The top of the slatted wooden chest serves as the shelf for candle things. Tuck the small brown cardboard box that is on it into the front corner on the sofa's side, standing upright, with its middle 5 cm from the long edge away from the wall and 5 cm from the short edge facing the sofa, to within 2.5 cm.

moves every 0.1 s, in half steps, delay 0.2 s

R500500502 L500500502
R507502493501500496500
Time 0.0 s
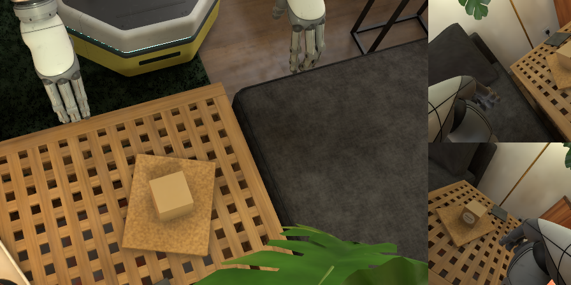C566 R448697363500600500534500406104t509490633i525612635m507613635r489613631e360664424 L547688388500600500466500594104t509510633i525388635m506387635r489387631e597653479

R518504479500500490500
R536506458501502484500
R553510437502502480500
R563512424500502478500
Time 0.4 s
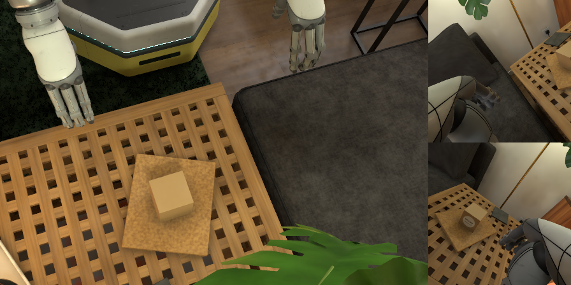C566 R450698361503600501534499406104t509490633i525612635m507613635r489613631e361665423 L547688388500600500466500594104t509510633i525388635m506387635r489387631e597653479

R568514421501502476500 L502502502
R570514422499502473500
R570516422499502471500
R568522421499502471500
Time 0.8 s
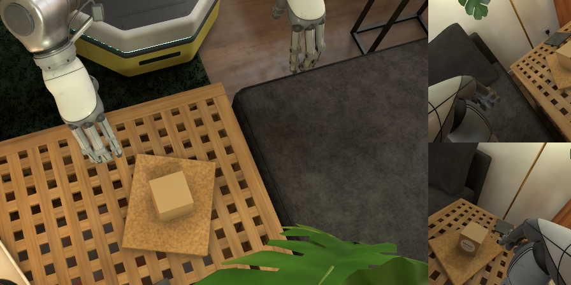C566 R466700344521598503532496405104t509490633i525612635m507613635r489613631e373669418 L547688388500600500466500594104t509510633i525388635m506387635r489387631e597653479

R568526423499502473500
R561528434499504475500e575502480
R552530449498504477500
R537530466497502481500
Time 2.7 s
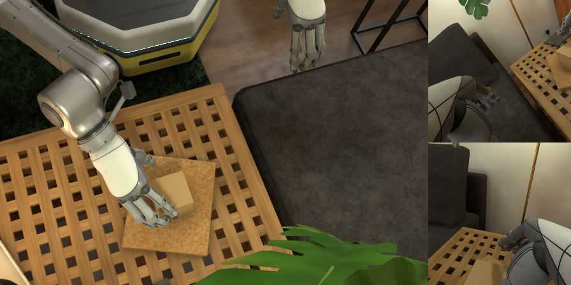C566 R490714321552586504527488404101t509492634i525609636m506611635r489611631e402674413 L547688388500600500466500594104t509510633i525388635m506387635r489387631e597653479

R516548503t501505500m500495500r500495500
R512534502t501505500i500509498m500495500r500495500
R508520501t501505500m500495500r500495500
R502508500t501505500m500495500r500495500
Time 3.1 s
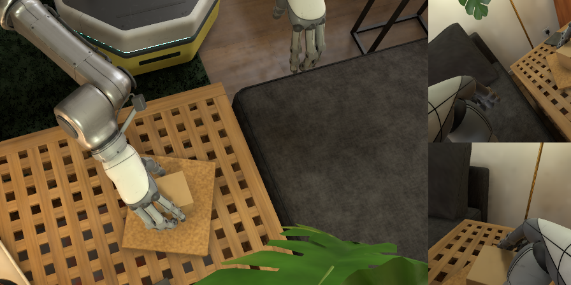C566 R494726321552586504527488405087t510500634i524603637m506603635r489603631e409678415 L547688388500600500466500594104t509510633i525388635m506387635r489387631e597653479

Rt501505500m500495500r500495500
Rt501505500m500495500r500495500
Rt501505500m500495500r500495500
Rt501505500m500495500r500495500
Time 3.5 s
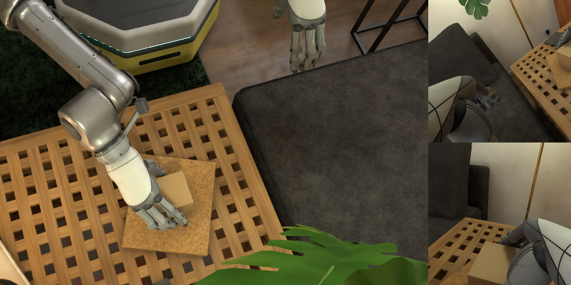C566 R495728321551586504527488404082t511506634i524610636m506597635r489597631e411678415 L547688388500600500466500594104t509510633i525388635m506387635r489387631e597653479

Rt500500501m500495500r500495500
R500500502t500499500m500495500r500495500
Rt500499500m501500500r500505500
Rt501510500i500497501m500499500
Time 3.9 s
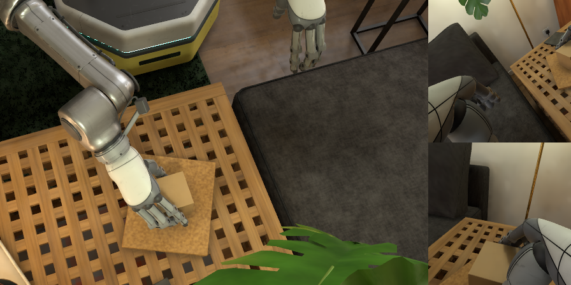C566 R495728321551586504527488404077t512508634i524610636m506591635r489592631e411678415 L547688388500600500466500594104t509510633i525388635m506387635r489387631e597653479

Rt501519499i500492502m500496499
Rt502525498i500489503m500494499
Rt501520498m500491499r500498500
Rt500520497i500492501m500486498r500496500
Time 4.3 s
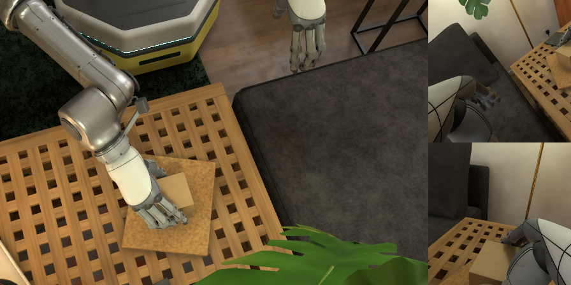C566 R495728321551586504527488404070t512513634i524605637m506593635r489597631e410678415 L547688388500600500466500594104t509510633i525388635m506387635r489387631e597653479

Rt500520497
Rt500520497r500497500
Rt500521497i500497501m500486498
Rt500521497
Rt500521496r500499500
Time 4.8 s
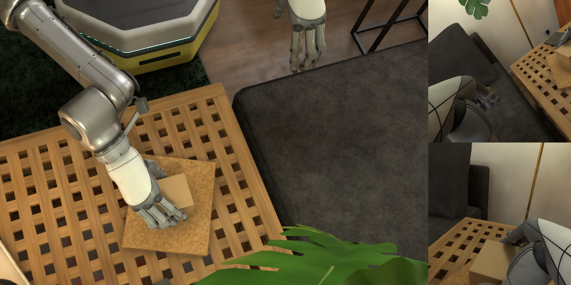C566 R495728321551586504527488404066t513514634i524599638m507593635r489594631e410678415 L547688388500600500466500594104t509510633i525388635m506387635r489387631e597653479

Rt500521497i499493501m500487498
Rt500521497r500501500
Rt500522496i499495500m500488498
Rt500522496i500497500r500499500
Rt500521496i500498500r500498500
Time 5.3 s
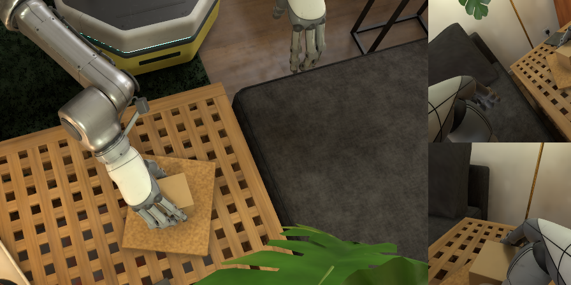C566 R495728321551586504527488404067t512513634i524600638m507592635r489594631e411678415 L547688388500600500466500594104t509510633i525388635m506387635r489387631e597653479

R500498502t499520497m500486498r500497500
R502486502t499520497r500498500
R503474507t499520497
R509464528t499521497r500499500
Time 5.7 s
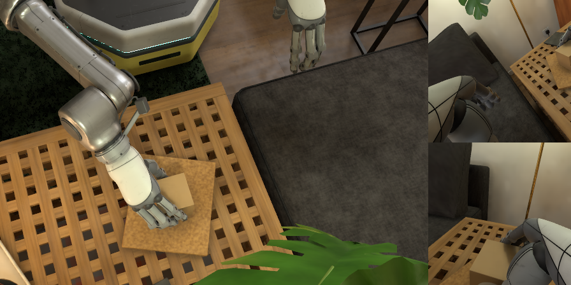C566 R495728321551586504527488404066t513514634i524599638m507593635r489594631e410678415 L547688388500600500466500594104t509510633i525388635m506387635r489387631e597653479

R516464556500498500500t499521497
R527476583500496500500t499521497
R534492600500496500500t499520497
R537500607500496500500t498521497r500498500e484542540
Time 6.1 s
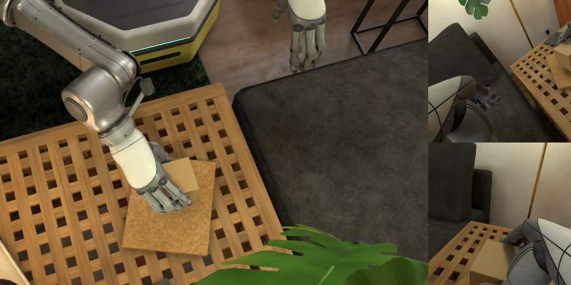C566 R497721329551586504528488405066t513514634i524600638m507593635r489594631e406681417 L547688388500600500466500594104t509510633i525388635m506387635r489387631e597653479

R539502607500494500500t498521497
R539502607t498521497
R538502609502494500500t498521497
R537502607t498521497
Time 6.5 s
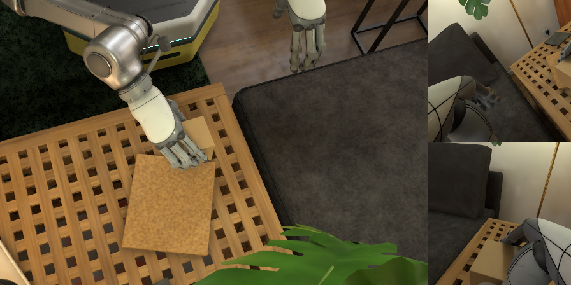C566 R505720351551586504530487405066t513514634i524599638m507593635r489594631e402691427 L547688388500600500466500594104t509510633i525388635m506387635r489387631e597653479

R535506602500494498500t498521497r500499500
R530518587t498521497
R524530568502496500500t498521497
R513532539t497521497
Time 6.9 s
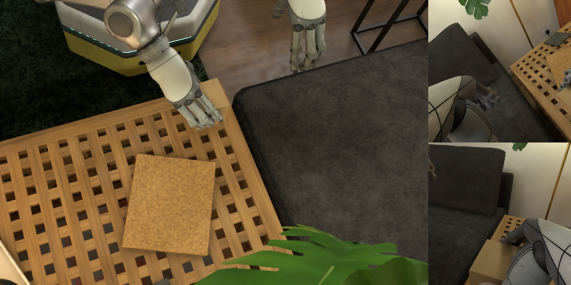C566 R512721373551586506533487406066t513514634i524599638m507593635r489594631e403700438 L547688388500600500466500594104t509510633i525388635m506387635r489387631e597653479

R507528518t497521497r500498500e503504507 L498502500
R501516506t497521497e498498498
Rt497521496
R498500500t497521496
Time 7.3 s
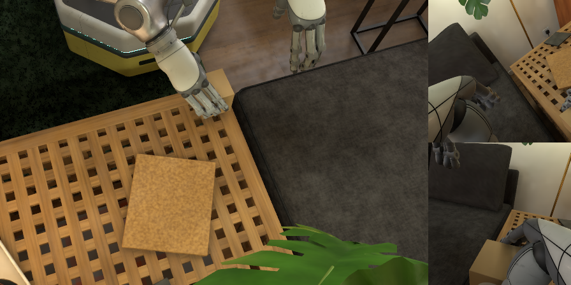C566 R515727380550586507534488407066t513514634i524599638m507593635r489594631e405704444 L547689388500600500466500594104t509510633i525388635m506387635r489387631e597653479

Rt497521496
Rt497520497i501499501
Rt497520497
R500504502t497520497r500499500 L500500502
R498510502t497521497i499494501m500488498
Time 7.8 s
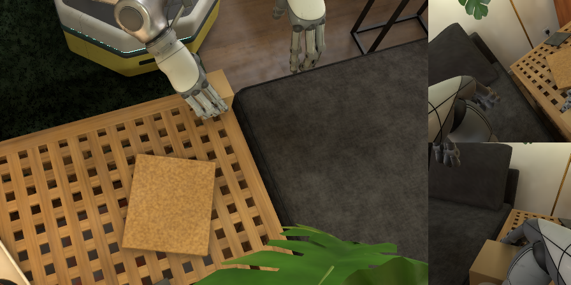C566 R515727380551586508534488407066t513514634i525601638m507593635r489594631e405704444 L547689388500600500466500594104t509510633i525388635m506387635r489387631e597653479

R498516502t497521497r500501500
R498518502t497521497
R498516502t496521496i500497500r500499500
R498512502t496521496r500498500
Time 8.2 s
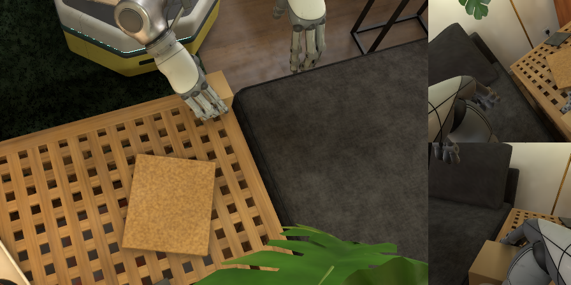C566 R515729380550586508534488407067t512513634i525602638m507592635r489593631e405704444 L547689388500600500466500594104t509510633i525388635m506387635r489387631e597653479

R498506502t496521496
Rt496520497m500487498
Rt496520497
Rt496520497
